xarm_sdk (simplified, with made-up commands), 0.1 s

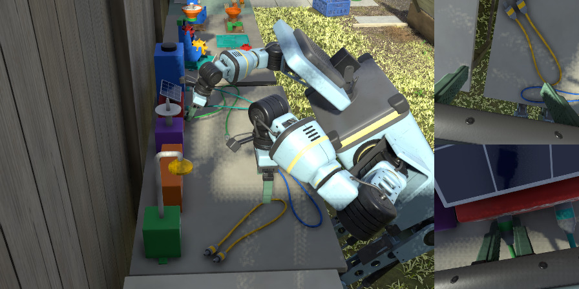R 636 -378 854, 43 0 -90, 0 -100 0, 19. L 430 336 1055, 0 0 -100, 0 -100 0, 110. Base. Camera 584 1311 1802, -3 -84 -54, -100 4 0
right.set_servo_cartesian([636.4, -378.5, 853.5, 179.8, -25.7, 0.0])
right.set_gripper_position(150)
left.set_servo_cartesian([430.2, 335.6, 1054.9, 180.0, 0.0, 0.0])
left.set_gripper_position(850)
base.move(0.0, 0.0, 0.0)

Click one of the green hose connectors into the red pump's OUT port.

right.set_servo_cartesian([636.3, -378.5, 853.5, 179.8, -25.7, -0.1])
right.set_gripper_position(250)
left.set_servo_cartesian([430.2, 337.6, 1054.9, 180.0, 0.0, 0.0])
base.move(0.2, 0.0, 0.0)
